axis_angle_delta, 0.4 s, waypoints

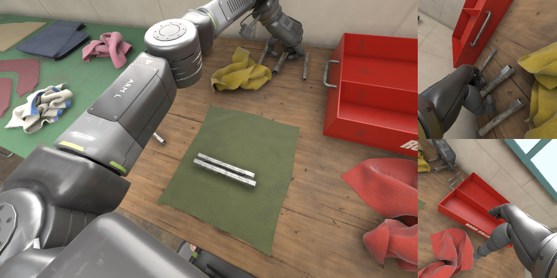R 459 -223 1003, 0 0 -100, 99 10 0, 96, tips 15 -12 123, 21 106 124, 4 106 125, -13 107 122, -28 104 102. L 745 122 805, 28 -1 -96, 2 100 0, 18, tips 17 -24 106, 17 -70 107, 6 -43 74, -10 -40 66, -21 -39 60. Base. Head 30 47. Camera 180 39 1192, 40 34 -85, 49 -87 -12

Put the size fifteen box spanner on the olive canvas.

right position: 0.0 0.0 0.0; rotation: -0.97 -0.20 0.16 0.1
left position: 0.1 0.0 -1.0; rotation: 0.54 -0.69 -0.47 0.1; gripper: 1.8; thumb: 0.0 0.0 0.0; index: 0.0 0.0 0.0; middle: 0.0 0.0 0.0; ring: 0.0 0.0 0.0; little: 0.0 0.0 -0.1
